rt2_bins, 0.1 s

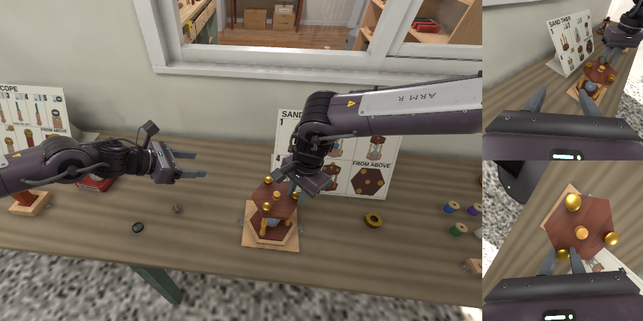R 497 -106 1006, 0 0 -100, 73 68 0, 26. L 526 173 1072, 49 -69 -53, -82 -58 1, 64. Base. Head 6 47. Camera 136 10 1523, 68 7 -73, 10 -99 0

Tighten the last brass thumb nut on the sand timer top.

0 127 128 128 128 128 138 221 128 128 128 128 128 128 106 128 128 128 128 128
